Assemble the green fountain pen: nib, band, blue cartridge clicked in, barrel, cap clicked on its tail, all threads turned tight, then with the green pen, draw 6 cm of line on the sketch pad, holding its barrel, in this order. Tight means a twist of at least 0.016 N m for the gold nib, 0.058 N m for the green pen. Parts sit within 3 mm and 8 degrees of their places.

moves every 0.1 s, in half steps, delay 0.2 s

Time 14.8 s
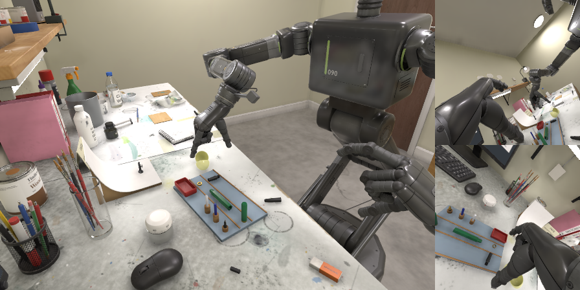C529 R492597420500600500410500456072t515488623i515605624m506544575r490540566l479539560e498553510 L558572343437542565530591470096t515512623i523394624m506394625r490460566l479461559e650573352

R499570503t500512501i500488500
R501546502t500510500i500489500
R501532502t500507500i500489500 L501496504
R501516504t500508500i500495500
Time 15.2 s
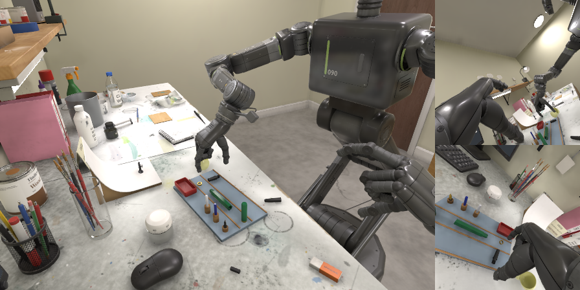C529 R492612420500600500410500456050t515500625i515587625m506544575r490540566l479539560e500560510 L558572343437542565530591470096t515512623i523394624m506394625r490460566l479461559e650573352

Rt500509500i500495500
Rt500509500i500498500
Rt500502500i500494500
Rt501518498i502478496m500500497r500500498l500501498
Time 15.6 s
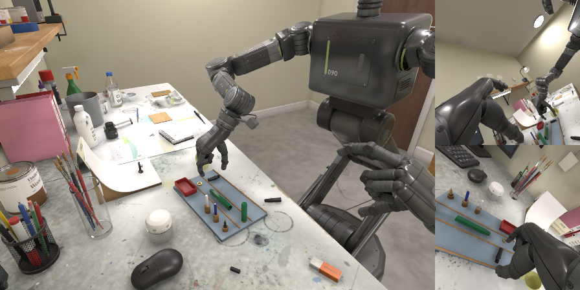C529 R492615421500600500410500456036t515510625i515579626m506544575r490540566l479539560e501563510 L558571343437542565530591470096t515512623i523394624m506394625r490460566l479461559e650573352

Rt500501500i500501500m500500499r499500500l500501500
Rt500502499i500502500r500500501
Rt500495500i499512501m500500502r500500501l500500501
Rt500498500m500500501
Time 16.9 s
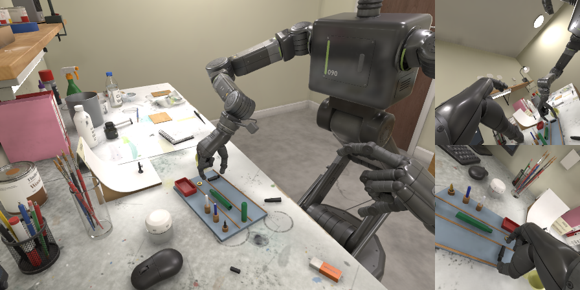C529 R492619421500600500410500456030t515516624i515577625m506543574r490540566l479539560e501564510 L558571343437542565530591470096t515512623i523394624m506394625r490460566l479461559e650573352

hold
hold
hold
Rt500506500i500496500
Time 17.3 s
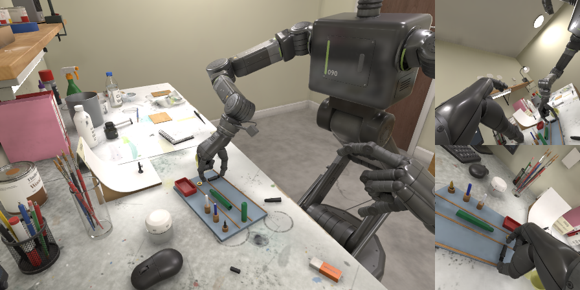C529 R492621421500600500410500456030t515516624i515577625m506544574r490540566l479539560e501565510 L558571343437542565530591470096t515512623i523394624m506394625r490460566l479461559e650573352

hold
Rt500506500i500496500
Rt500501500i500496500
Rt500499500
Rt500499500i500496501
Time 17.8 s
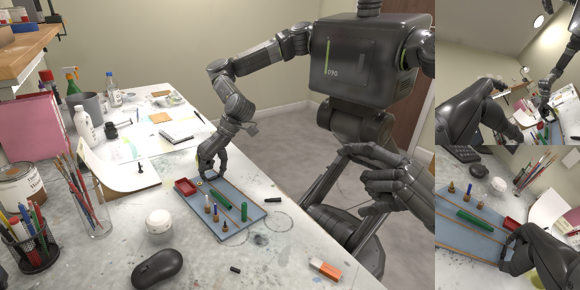C529 R492621421500600500410500456023t515521625i515573625m506543574r490540566l479539560e501565510 L558571343437542565530591470096t515512623i523394624m506394625r490460566l479461559e650573352

Ri500496500
Ri499495500
Rt500505499i500497499l500500499
Rt500506499m500500498r500500498l500500498
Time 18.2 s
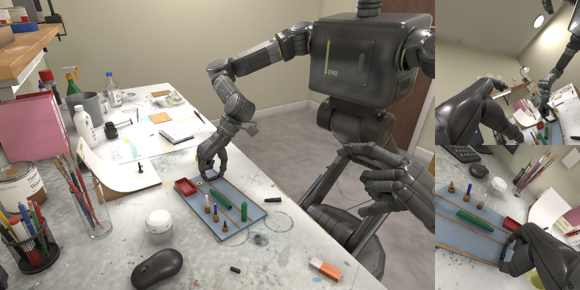C529 R492621421500600500410500456023t515519625i515570626m506543574r490540566l479539560e501565510 L558571343437542565530591470096t515512623i523394624m506394625r490460566l479461559e650573352

Rt501507499i501497499m500500497r500500497l500500497
Rt500505499i500496499m500500497
Rm500500497r500501498l501500498
Rr500501498
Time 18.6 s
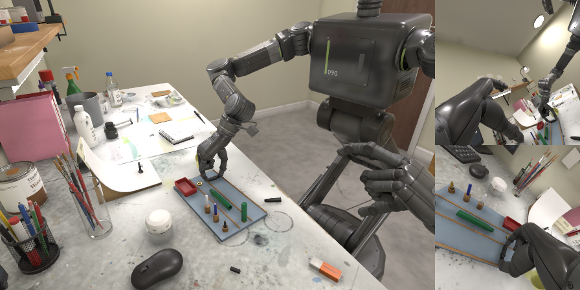C529 R492621421500600500410500456021t515521624i515570625m506544572r490540564l478539558e501565510 L558571343437542565530591470096t515512623i523394624m506394625r490460566l479461559e650573352

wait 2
R501498504500486500500
R501498504500472500500
R501498504500462500500
R501500502498462501500
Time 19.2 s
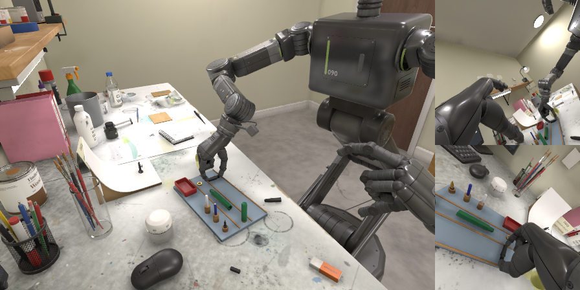C529 R492621421500600500411500454021t515521624i515570625m506544570r490541562l479540556e501564511 L558571343437542565530591470096t515512623i523394624m506394625r490460566l479461559e650573352

R501500502498462501500
R501500502500462500500
R501498504500464500500e494482519
R501498504500464500500
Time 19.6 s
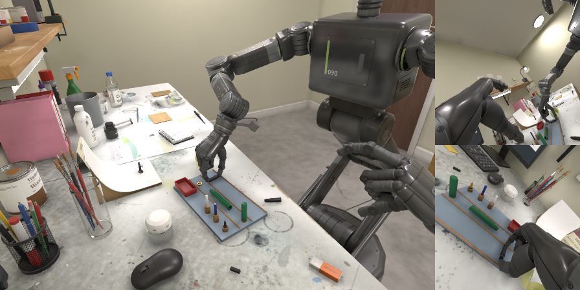C529 R493621421500600500425500433021t515521624i515570625m506544570r490541562l479539556e500563516 L558571343437542565530591470096t515512623i523394624m506394625r490460566l479461559e650573352

R501498504500464500500
R501500502499462498500
R501500504499462498500
R501500504499462498500
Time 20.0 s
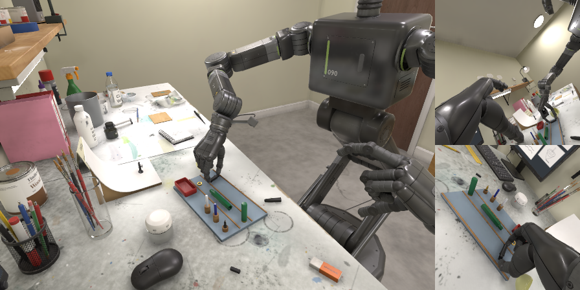C529 R493620421500600500444500417020t515521624i515570625m506544570r490541562l479539556e499560519 L558571343437542565530591470096t515512623i523394624m506394625r490460566l479461559e650573352

R503498503500462500500
R503498501500464500500i501496500
R501498502500464500500i500498500
R500498504500462500500e496480500
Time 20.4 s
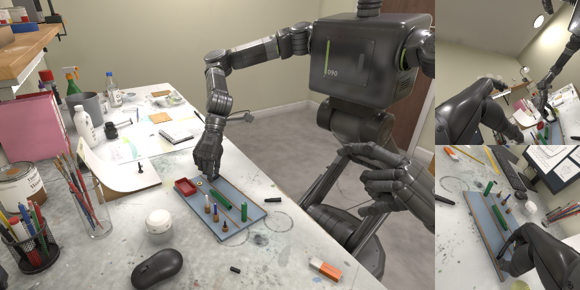C529 R493621421500600500466501406017t515524624i515567625m506543569r490541562l479539556e499557521 L558571343437542565530591470096t515512623i523394624m506394625r490460566l479461559e650573352

R501498504500462500500t500501501
R501496504498462501500i500498500
R503498501497464499500t500502500
R503498501498466501500t500502500i500497500
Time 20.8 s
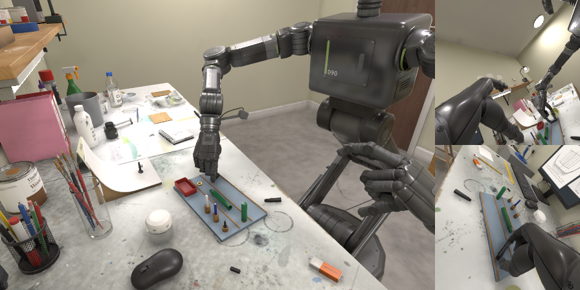C529 R493621421500600501490501401015t515525624i515566625m506543569r490541562l479539556e498554521 L558571343437542565530591470096t515512623i523394624m506394625r490460566l479461559e650573352

R503498501500476500500t500503500
Ri500497500
Rt500503499i500497499
Ri500496499
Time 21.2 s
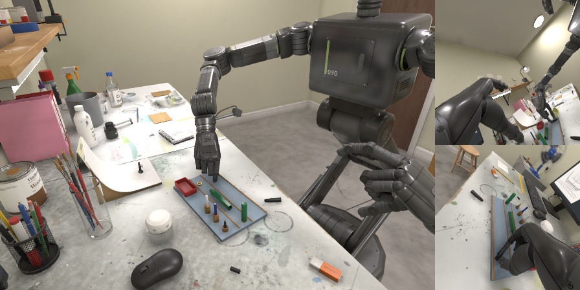C529 R493621421500600500511500401013t515527624i515565625m506543569r490541562l479539556e498555520 L558571343437542565530591470096t515512623i523394624m506394625r490460566l479461559e650573352

Rt501503499
hold
hold
Rt500501500i500498500
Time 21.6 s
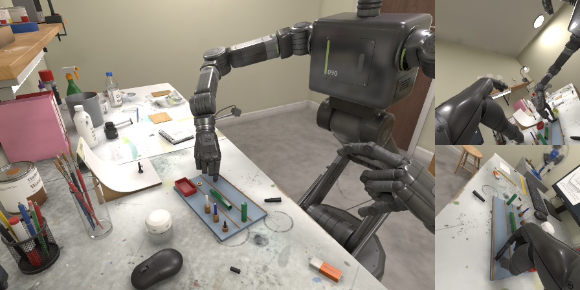C529 R493621421500600500512500401011t515528624i515564625m506543569r490541562l479539556e498555520 L558571343437542565530591470096t515512623i523394624m506394625r490460566l479461559e650573352

Rt499500500i500500499
Rt500499500i500501500
Rt500498500i500502500
Rt500497500i500503500
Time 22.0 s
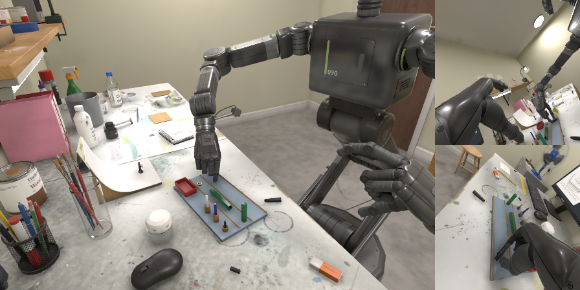C529 R493621421500600500512500401011t514528624i515564625m506543569r490541562l479539556e498555520 L558571343437542565530591470096t515512623i523394624m506394625r490460566l479461559e650573352

Rt500497500i500503500
Rt501491500i500510500m500500502r500500502l500500502
Ri500510500
Rt501493500i500508500m500499503r500499503
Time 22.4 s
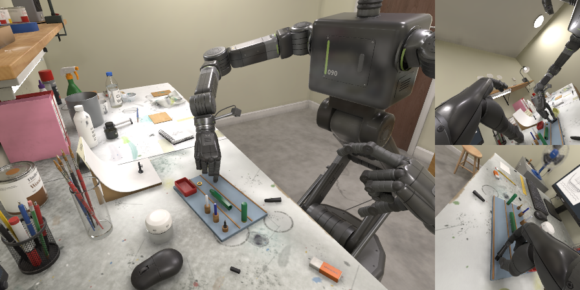C529 R493621421500600500512500401016t514525624i515567625m506543569r490541562l479539556e498555520 L558571343437542565530591470096t515512623i523394624m506394625r490460566l479461559e650573352

Rm500500503r500500502l500500502
Rr500500502
hold
hold
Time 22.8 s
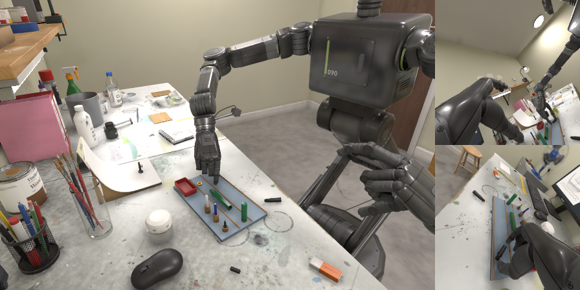C529 R493621421500600500512500401029t515516624i515577625m506543573r490541565l479539559e498555520 L558571343437542565530591470096t515512623i523394624m506394625r490460566l479461559e650573352

hold
R501500504500502500500
R502500506500504500500
R503502507500506500500
R503502507
R504502505500504500500
R504502505500504500500
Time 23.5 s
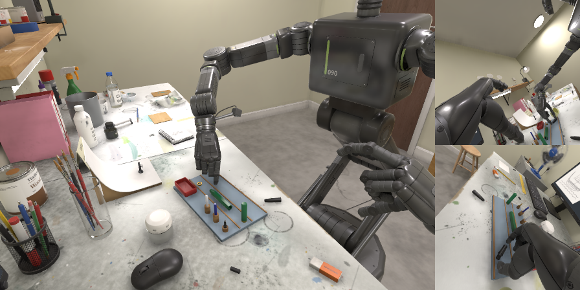C529 R494621422500600500510500400029t515516624i515577625m506543574r490541566l479539559e498555520 L558571343437542565530591470096t515512623i523394624m506394625r490460566l479461559e650573352

Rt500500501
hold
Rt501499501
hold
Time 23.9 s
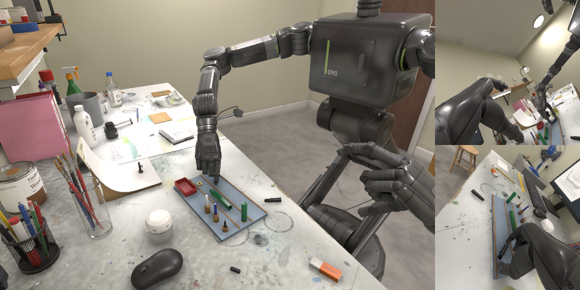C529 R494622422500600500508500400029t514517624i515578625m506543574r490541566l479539559e498555521 L558571343437542565530591470096t515512623i523394624m506394625r490460566l479461559e650573352

Rt502498500i500500501
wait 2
Rt502505500i500495500
Rt501505500i500494500
hold
Rt500504500i500493500
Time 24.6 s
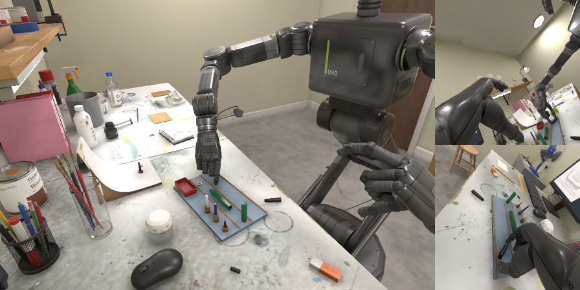C529 R494621422500600500508500400026t515519624i515576626m506543574r490541566l479539559e498555521 L558571343437542565530591470096t515512623i523394624m506394625r490460566l479461559e650573352

Rt500504500i500493499
Rt500504500i500492499
Rt500504500i500493500
Rt500504500i500495500
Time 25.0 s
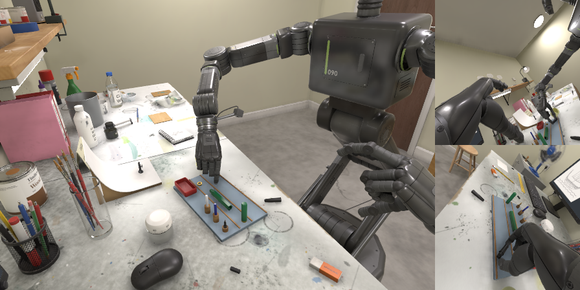C529 R494621422500600500508500400018t515524624i515570626m506543574r490541566l479539559e498555521 L558571343437542565530591470096t515512623i523394624m506394625r490460566l479461559e650573352

Rt500504500i501494500
Rt500505500i501492500
Rt500505500
Rt500505500i500498499
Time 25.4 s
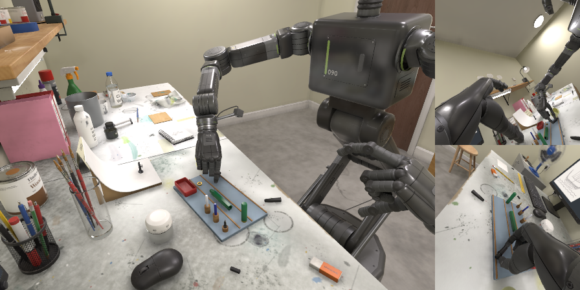C529 R494621422500600500507500400012t515528625i515566626m506543574r490541566l479539559e498555521 L558571343437542565530591470096t515512623i523394624m506394625r490460566l479461559e650573352

Rt500505500i500500499
Rt500505500
Rt500505500
Rt500505500
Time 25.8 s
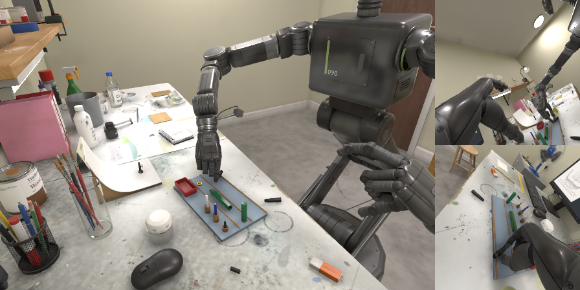C529 R494621422500600500507500400005t515534625i515563626m506544574r490541566l479539559e498555521 L558571343437542565530591470096t515512623i523394624m506394625r490460566l479461559e650573352

Rt500505500
Rt500506500
Rt500503499i500497499
Rt500507497i501492498m500500499r500500499l500500499
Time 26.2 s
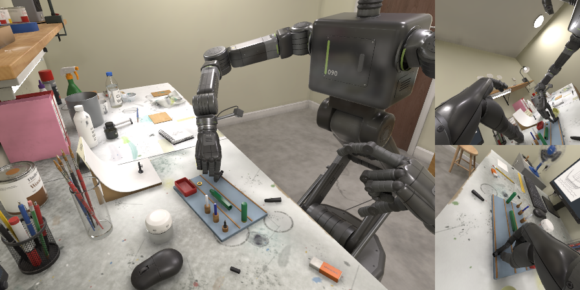C529 R494621422500600500507500400000t515538625i515564626m506544574r490541566l479539559e498555521 L558571343437542565530591470096t515512623i523394624m506394625r490460566l479461559e650573352

Rt501509496i502489497m500500497r500500497l501500497
Ri501492498
Rm500500497r500500497
Rm500500497r500500497l500500498
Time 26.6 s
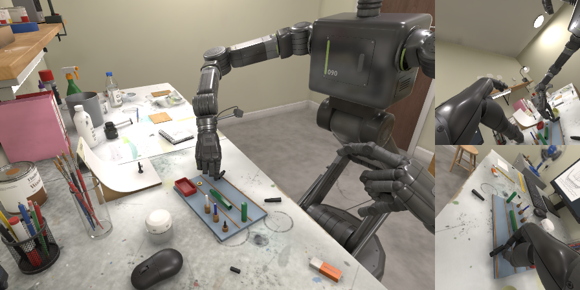C529 R494622422500600501507500400000t516546622i517555623m506544572r490541564l479539558e498555521 L558572343437542565530591470096t515512623i523394624m506394625r490460566l479461559e650573352

Rt500503499m500500497l500500498
Rt500498502i500501502m500500504r500500504l500500504
hold
Rt500499501i500499501
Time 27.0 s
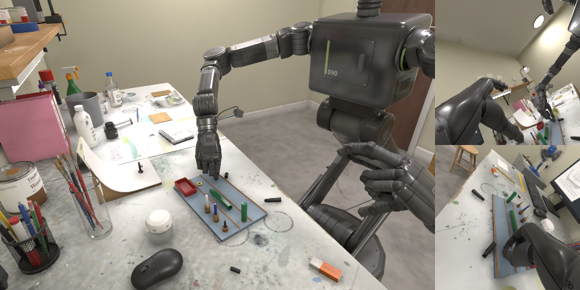C529 R494622422500600500507500400000t515545623i516556624m507544569r490540561l479540555e498555521 L558571343437542565530591470096t515512623i523394624m506394625r490460566l479461559e650573352

Ri500497500l500500501
Ri500496500
Ri500496500
Rt500504499i500497499
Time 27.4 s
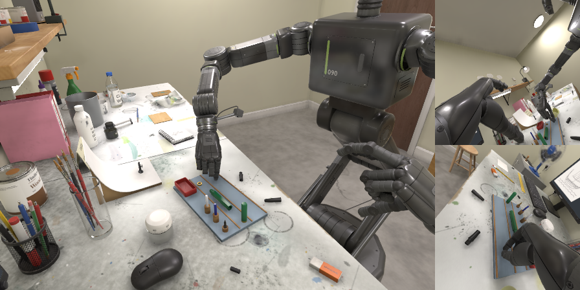C529 R494621422500600500507500400000t515542625i516555626m506544574r490541566l479539560e498555521 L558571343437542565530591470096t515512623i523394624m506394625r490460566l479461559e650573352

Rt501510497i501492497m500500498r500500498l500500498
Rt501511496i502491496m500500497r500500497l501500497
Rt501510497m500500497
Rm500500497r500500497l501501497
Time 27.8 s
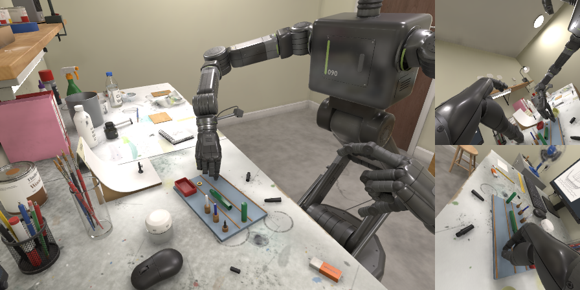C529 R494621422500600500507500400000t515543624i516554626m507544573r490541565l479539559e498555521 L558571343437542565530591470096t515512623i523394624m506394625r490460566l479461559e650573352

Ri501491497m500500497r500500497
Rm500500497l500500498
Rt501506498i501493498m500500497r500500497l500500498
Rt501509497i501491497m500500497l500500498
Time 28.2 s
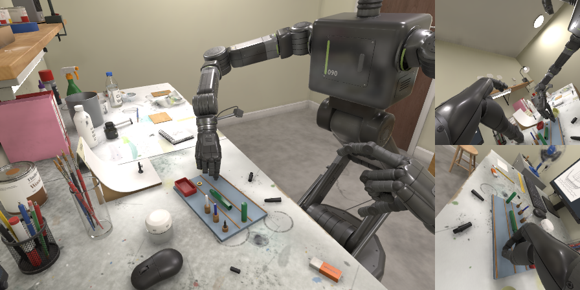C529 R494621422500600500507500400000t515544624i517554626m507544569r491541561l479540555e498555521 L558571343437542565530591470096t515512623i523394624m506394625r490460566l479461559e650573352

Rm500500497r499501497l500500498
Rm500500497l500501498
R499494503t501507497i501493497m500500499l500500499 Lt500495501i501509501m500506500
R500482504t501501499i501498499m500500502r500500502l500500502 Lt500489501i501514501m500511500
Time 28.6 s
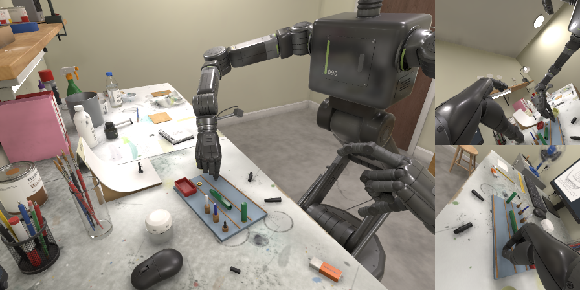C529 R494621422500600500507500400000t515543624i516554626m507544565r490541558l479540553e498555521 L558571343437542565530591470096t515512623i523394624m506394625r490460566l479461559e650573352

R499462503t501495500i500502500m500500505r500499507l500499504 L490504525495496493500t500489501i500514501m500512500
R501442502t500488500i499509500m500500509r500499506l501498505 L475518565485488478500t500487500i500512500m500512500e539514513
R501426502 L461532600478482465500t500488500i500512500m500512500e548522520
R500412504r500500502l501499503 L455534613476478460500t500487500i500511500m500512500e544514515
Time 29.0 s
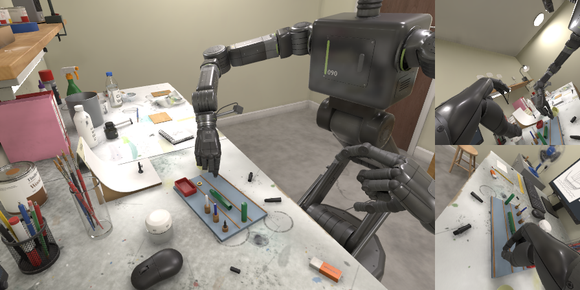C529 R494617422500600500507500400000t515541624i517555626m507544568r490540562l478540555e498554522 L556572345437545563533589469079t515501624i524409626m506405625r490460566l479461559e651573352

R492410512500508500500r500500502 L451536615476478458500t500487500i500511500m500512500
R479418523500524500500r500500502e497456527 L451538615473478457500t500489500i500512500m500512500
R465428537500540500500l500501501e500456540 L453536612474480459500t500490500i500513500m500512500
R456438547500552500500e504460550 L454534611476480460500t500491500i500506500m500512500
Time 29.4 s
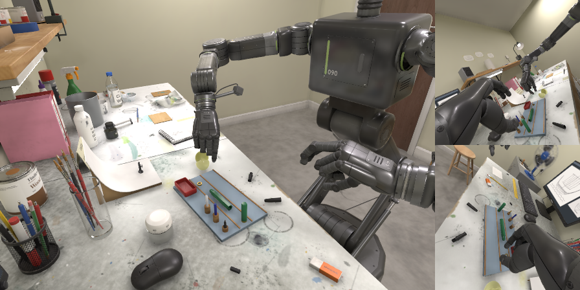C529 R493602423500600500504500400007t515531624i515562625m507544574r490540565l479538559e497547524 L548581365446570547560571463049t515486624i524423626m506420625r490460566l479461559e659574355

R450446553500556500500e507470547 L456534609477480462500t500491500i500506500m500505500
R450450553500558500500e508472544 L456534604478480464500t500495500m500505500
R448450554500558500500 L454534605478480464500t500497500m500503500
R448450554500560500500 L451538608477480462500m500501500
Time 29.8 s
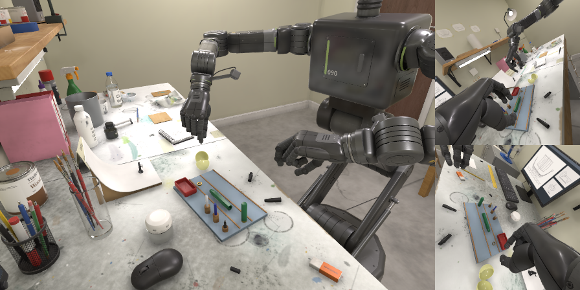C529 R484590432500600500471500404007t515531624i515562625m507544574r490540566l479539560e498540532 L539589385463588528580546462027t515475624i524433626m506432625r490460566l479461559e654566350

R449450551500556500500 L449538609474478460500t501490497i499505498m500505498r500500498l500500499
R468466534500538500500 L449542607474478459500t500498500i500500499m500501500r500499500l501500500
R487484516500518500500 L452544599475478462500t500494499i500503499m500504499r500500499
L461548579482484475500t501490497i499505499m500505498r500500498l500500498
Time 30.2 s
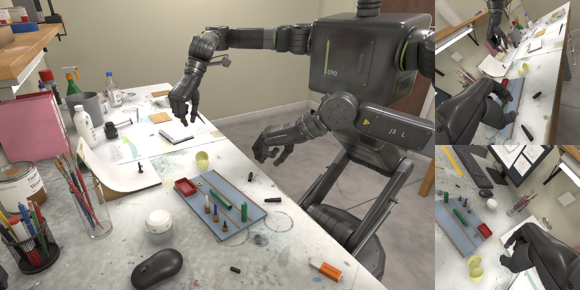C529 R474582441500600500438500421007t515531624i515562625m507544574r490540566l479539560e499535539 L531597405485598511593518468017t516469623i523438625m506436625r490460565l479461559e631567350

L474548555491492486500t501484495i499508498m500508497r500500497l500500497
L485550534t499505501i500496501m500497501r500500501l500500501
L488552526i501493502l500500502
L488554524
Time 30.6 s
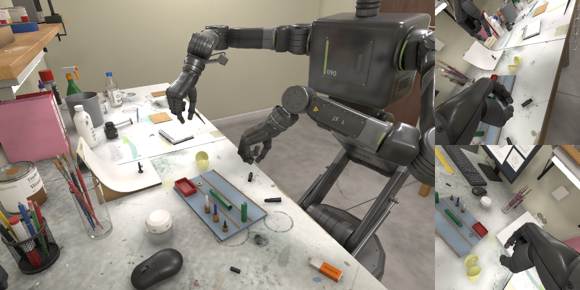C529 R473581443500600500435500424007t515531624i515562625m507544574r490540566l479539560e499535539 L524607418500600500597500476000t516458620i523443623m506442623r490460563l479461557e607571360

L487548522
L493532515
R503498501
hold
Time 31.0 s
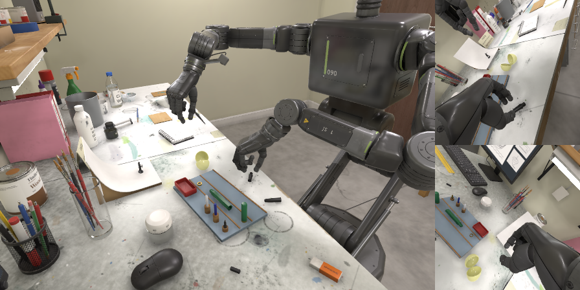C529 R473581442500600500435500424007t515531624i515562625m507544574r490540566l479539560e499535539 L521617423500600500597500476020t515471624i524435625m506436625r490460566l479461559e604577365

L504498499
hold
hold
hold
hold
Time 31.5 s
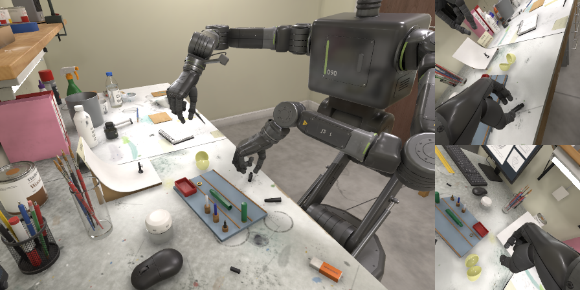C529 R473581443500600500435500424007t515531624i515562625m507544574r490540566l479539560e499535540 L521617423500600500597500476020t515471624i524435625m506436625r490460566l479461559e604578366

hold
R504498499 L503498497
R505498496
L503498497
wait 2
L502500499
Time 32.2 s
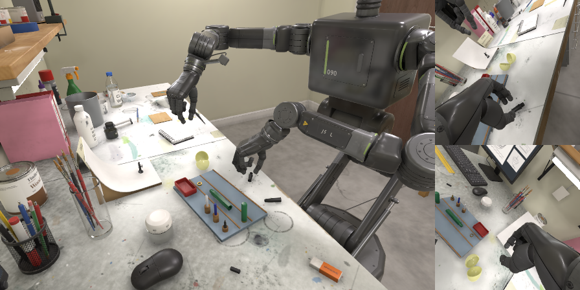C529 R474581442500600500435500424007t515531624i515562625m507544574r490540566l479539560e499535539 L521617423500600500597500476020t515471624i524435625m506436625r490460566l479461559e604578365

L502512499
L502524499
L502528499
L502524499
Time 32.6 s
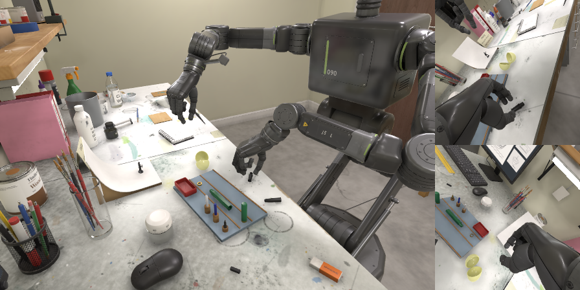C529 R474581442500600500435500424007t515531624i515562625m507544574r490540566l479539560e499535539 L521619423500600500597500476020t515471624i524435625m506436625r490460566l479461559e605578365

L502520499
L504516500
hold
hold
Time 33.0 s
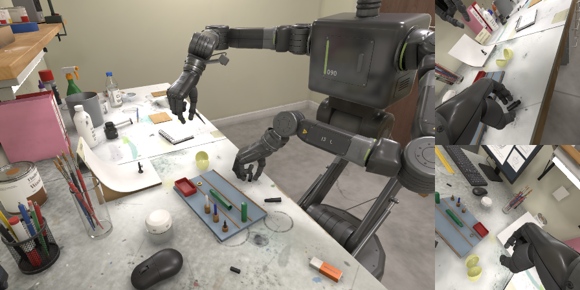C529 R474581442500600500435500424007t515531624i515562625m507544574r490540566l479539560e499535539 L521624422500600500597500476020t515471624i524435625m506436625r490460566l479461559e606580366

hold
L502502499t500496500i500505500m500504500
hold
Li500505500m500504500
Lt500497500i500506499m500504500
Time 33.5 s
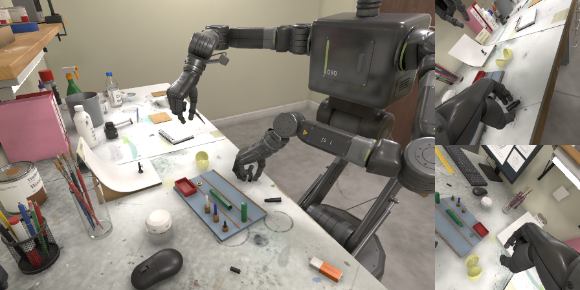C529 R474581442500600500435500424007t515531624i515562625m507544574r490540566l479539560e499535539 L521624423500600500597501476017t515470624i524437626m506437625r490460566l479461559e606581367

Lt500497500i500506499m500504500
Li500506499m500504500
Lt500502500i500501500m500505500
Lt501498499m500501499r500500499
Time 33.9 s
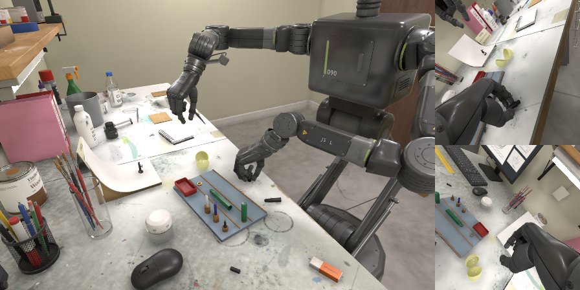C529 R474581442500600500435500424007t515531624i515562625m507544574r490540566l479539560e499535539 L521624423500600500597500476009t515466624i524443625m506442625r490460566l479461559e606581367

Lt501497499i499501499r500500497l500500498
Lt501495499
Lm500501500r500500497l501500497
L504502499i500502500r500499498
